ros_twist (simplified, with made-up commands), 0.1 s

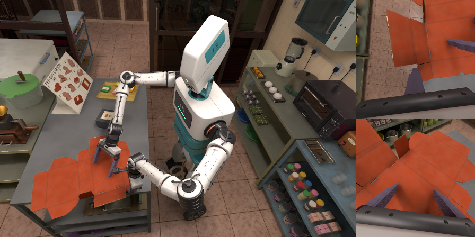R 589 -34 19, 45 27 -85, 52 -86 0, 120. L 469 173 61, 18 1 -98, -1 -100 -1, 0. Base. Camera 502 643 1073, -33 -62 -71, -92 38 9

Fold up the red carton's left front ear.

right_twist: {linear: {x: 0.000, y: 0.000, z: 0.000}, angular: {x: 0.00, y: 0.00, z: 0.00}}
right_gripper: {position: 0.120}
left_twist: {linear: {x: 0.006, y: -0.142, z: 0.048}, angular: {x: 0.00, y: 0.00, z: 0.00}}
left_gripper: {position: 0.000}
cmd_vel: {linear: {x: 0.000, y: -0.001}, angular: {z: -0.01}}
